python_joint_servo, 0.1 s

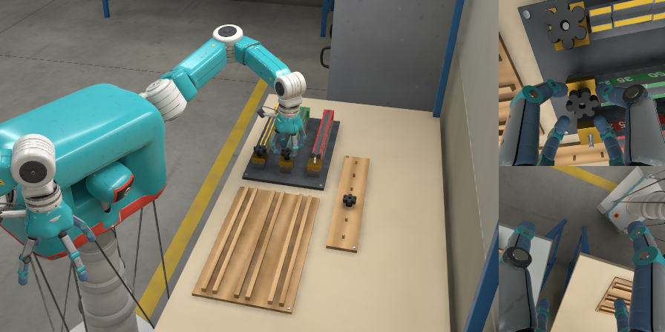R joints 115 81 -76 109 123 -104 -34, 375 -294 1145, 0 -1 -100, 0 100 -1, 126, tips 0 -73 123, 72 0 123, 0 72 123, -72 0 123. L joints 116 120 -118 120 -81 83 169, 299 521 947, 0 1 -100, -87 49 1, 47, tips 0 30 123, 31 0 123, 0 -31 123, -31 0 123. Torso joints 386. Base. Camera 1140 -657 1871, -53 63 -56, 77 64 0
right.servo_j([2.000, 1.417, -1.324, 1.897, 2.142, -1.822, -0.590])
right.gripper.move(0.126)
right.move_thumb(0.000, -0.073, 0.123)
right.move_index(0.072, 0.000, 0.123)
right.move_middle(0.000, 0.072, 0.123)
right.move_ring(-0.072, 0.000, 0.123)
left.servo_j([2.032, 2.096, -2.066, 2.091, -1.415, 1.451, 2.942])
left.gripper.move(0.047)
left.move_thumb(0.000, 0.030, 0.123)
left.move_index(0.031, 0.000, 0.123)
left.move_middle(0.000, -0.031, 0.123)
left.move_ring(-0.031, 0.000, 0.123)
torso.move(0.386)
base.move(0.000, 0.000, 0.000)

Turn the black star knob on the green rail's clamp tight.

left.servo_j([2.031, 2.093, -2.067, 2.087, -1.412, 1.453, 2.930])
left.gripper.move(0.046)
left.move_thumb(0.000, 0.028, 0.123)
left.move_index(0.028, 0.000, 0.123)
left.move_middle(0.000, -0.028, 0.123)
left.move_ring(-0.028, 0.000, 0.123)
